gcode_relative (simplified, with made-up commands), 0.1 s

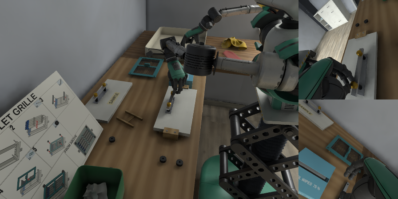R 409 -342 156, 0 -1 -100, 100 0 0, 34, tips 14 23 124, 24 71 126, 7 72 126, -10 40 66, -21 39 60. L 439 -10 79, -2 -1 -100, 61 -79 -1, 0, tips 9 -45 120, 24 -59 125, 6 -58 124, -10 -42 58, -22 -41 53. Camera 334 862 638, 21 -79 -57, -97 -25 0

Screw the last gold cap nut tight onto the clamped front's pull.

T1 G91 G1 X0.1 Y-0.3 Z0.0 A0.0 B0.0 C0.0 S33.9
T2 G91 G1 X0.2 Y-0.3 Z0.0 A0.0 B0.0 C0.0 S26.7
T2 M100 (thumb) 1.0 3.2 0.5
T2 M100 (index) -0.2 -1.1 -0.1
T2 M100 (little) -0.1 -0.2 1.0
